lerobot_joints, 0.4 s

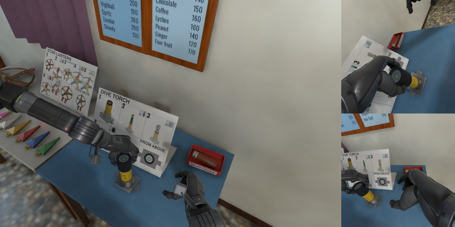R joints 35 64 -20 132 68 -58 72, 440 -172 232, 6 71 -71, 100 -8 0, 36, tips 15 11 124, 15 82 126, 7 43 74, -10 40 66, -21 40 59. L joints 115 37 -113 118 68 -47 53, 460 49 163, 0 1 -100, -77 64 1, 50, tips 15 -14 124, 25 -79 125, 6 -80 125, -10 -41 57, -21 -41 52. Torso joints 220. Base. Camera 149 -278 819, 67 32 -67, 49 -87 7
{"right_j1.pos": 35.4, "right_j2.pos": 64.3, "right_j3.pos": -20.2, "right_j4.pos": 132.0, "right_j5.pos": 68.0, "right_j6.pos": -58.3, "right_j7.pos": 72.2, "right_grip.pos": 38, "right_thumb_x.pos": 14.9, "right_thumb_y.pos": 11.3, "right_thumb_z.pos": 124.4, "right_index_x.pos": 15.5, "right_index_y.pos": 81.6, "right_index_z.pos": 125.9, "right_middle_x.pos": 6.6, "right_middle_y.pos": 43.2, "right_middle_z.pos": 74.4, "right_ring_x.pos": -10.0, "right_ring_y.pos": 40.5, "right_ring_z.pos": 65.9, "right_little_x.pos": -21.2, "right_little_y.pos": 39.6, "right_little_z.pos": 59.3, "left_j1.pos": 114.8, "left_j2.pos": 36.8, "left_j3.pos": -112.8, "left_j4.pos": 118.0, "left_j5.pos": 67.9, "left_j6.pos": -47.0, "left_j7.pos": 53.3, "left_grip.pos": 52, "left_thumb_x.pos": 15.1, "left_thumb_y.pos": -14.0, "left_thumb_z.pos": 124.3, "left_index_x.pos": 24.7, "left_index_y.pos": -79.0, "left_index_z.pos": 125.2, "left_middle_x.pos": 6.3, "left_middle_y.pos": -79.5, "left_middle_z.pos": 125.0, "left_ring_x.pos": -9.6, "left_ring_y.pos": -41.1, "left_ring_z.pos": 57.3, "left_little_x.pos": -21.5, "left_little_y.pos": -40.9, "left_little_z.pos": 51.9, "t1.pos": 220.4, "forward.pos": 0.0, "left.pos": 0.0, "turn_left.pos": 0.0}

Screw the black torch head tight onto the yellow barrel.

{"right_j1.pos": 35.5, "right_j2.pos": 64.3, "right_j3.pos": -20.3, "right_j4.pos": 131.9, "right_j5.pos": 68.0, "right_j6.pos": -58.3, "right_j7.pos": 72.2, "right_grip.pos": 38, "right_thumb_x.pos": 15.0, "right_thumb_y.pos": 10.7, "right_thumb_z.pos": 124.4, "right_index_x.pos": 15.5, "right_index_y.pos": 81.8, "right_index_z.pos": 125.9, "right_middle_x.pos": 6.6, "right_middle_y.pos": 43.2, "right_middle_z.pos": 74.1, "right_ring_x.pos": -10.0, "right_ring_y.pos": 40.5, "right_ring_z.pos": 65.8, "right_little_x.pos": -20.9, "right_little_y.pos": 39.6, "right_little_z.pos": 59.5, "left_j1.pos": 110.2, "left_j2.pos": 38.9, "left_j3.pos": -108.8, "left_j4.pos": 106.9, "left_j5.pos": 104.4, "left_j6.pos": -41.2, "left_j7.pos": -11.7, "left_grip.pos": 37, "left_thumb_x.pos": 16.1, "left_thumb_y.pos": -36.5, "left_thumb_z.pos": 120.2, "left_index_x.pos": 23.2, "left_index_y.pos": -66.5, "left_index_z.pos": 123.4, "left_middle_x.pos": 6.3, "left_middle_y.pos": -67.9, "left_middle_z.pos": 122.2, "left_ring_x.pos": -10.4, "left_ring_y.pos": -41.8, "left_ring_z.pos": 56.7, "left_little_x.pos": -21.1, "left_little_y.pos": -40.7, "left_little_z.pos": 52.0, "t1.pos": 220.4, "forward.pos": 0.0, "left.pos": 0.2, "turn_left.pos": 0.0}
